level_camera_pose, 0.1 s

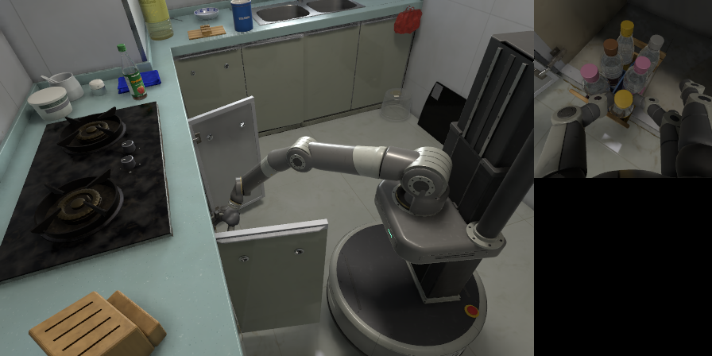R -318 1179 878, -50 72 -48, -71 -2 70, 26, tips 0 -26 175, 30 99 175, 0 24 178, -30 94 176. Base. Camera 1480, -5 68 73, 100 8 0
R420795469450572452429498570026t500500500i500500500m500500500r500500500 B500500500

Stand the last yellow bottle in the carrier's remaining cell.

R421795469450572452429498570030t500498500m500502500
